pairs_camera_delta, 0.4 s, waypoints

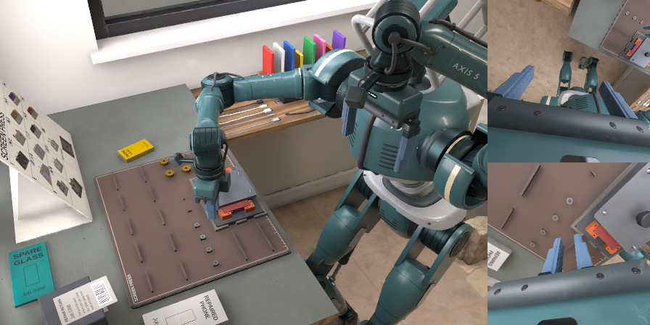R -74 115 1187, 3 77 64, 19 -63 75, 20. L 216 -29 815, 2 77 64, -56 -52 65, 110. Base. Camera 936, -2 -77 -64

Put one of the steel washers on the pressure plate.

R: position x=-11 y=+71 z=-14 rotation rx=-0.8 ry=-24.7 rz=-19.7 | L: position x=+0 y=+0 z=+0 rotation rx=+0.1 ry=+0.0 rz=+0.0 | base forward=+0 left=+0 turn_left=+0.0
